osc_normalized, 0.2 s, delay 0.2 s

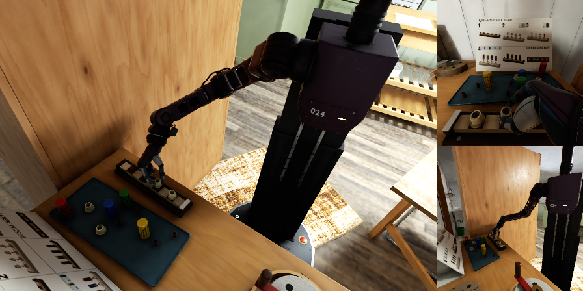R 297 -429 63, 34 54 -77, 84 -54 -1, 8, tips 13 24 104, 14 52 105, 5 38 52, -8 35 47, -18 35 43. Base. Camera 742 -116 739, -70 -19 -69, -34 94 8

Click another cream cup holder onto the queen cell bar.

[0.000, 0.003, -0.034, 0.000, 0.000, 0.000, 1.00, 0.000, 0.000, 0.000, 0.000, 0.000, 0.000, 0.000, 0.000, 0.000, 0.000, 0.000, 0.000, 0.000, 0.000, 0.000, 0.000, 0.000, 0.000]
